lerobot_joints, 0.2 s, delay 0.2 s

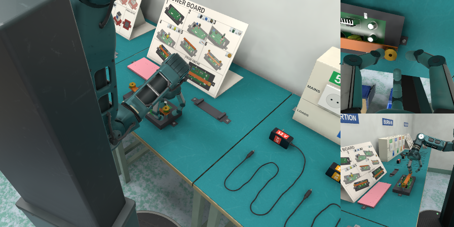R joints 18 -15 119 37 -86 118, 325 -5 74, 0 1 -100, -67 -75 -1, 45, tips 0 -36 154, 24 14 152, -25 14 152. Torso joints 828. Base. Camera -294 -309 754, 64 30 -71, 41 -91 -2
{"j1.pos": 18.0, "j2.pos": -14.8, "j3.pos": 119.0, "j4.pos": 36.9, "j5.pos": -86.4, "j6.pos": 117.6, "grip.pos": 30, "thumb_x.pos": 0.0, "thumb_y.pos": -35.8, "thumb_z.pos": 153.8, "index_x.pos": 23.7, "index_y.pos": 13.7, "index_z.pos": 151.8, "middle_x.pos": -24.9, "middle_y.pos": 14.4, "middle_z.pos": 152.0, "t1.pos": 827.8, "forward.pos": 0.0, "left.pos": 0.0, "turn_left.pos": 0.0}

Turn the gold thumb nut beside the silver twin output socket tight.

{"j1.pos": 12.4, "j2.pos": -9.3, "j3.pos": 114.4, "j4.pos": 34.1, "j5.pos": -83.7, "j6.pos": 122.5, "grip.pos": 27, "thumb_x.pos": 0.0, "thumb_y.pos": -26.5, "thumb_z.pos": 151.9, "index_x.pos": 24.7, "index_y.pos": 14.7, "index_z.pos": 152.9, "middle_x.pos": -24.6, "middle_y.pos": 14.3, "middle_z.pos": 151.9, "t1.pos": 827.7, "forward.pos": 0.2, "left.pos": 0.0, "turn_left.pos": -0.1}
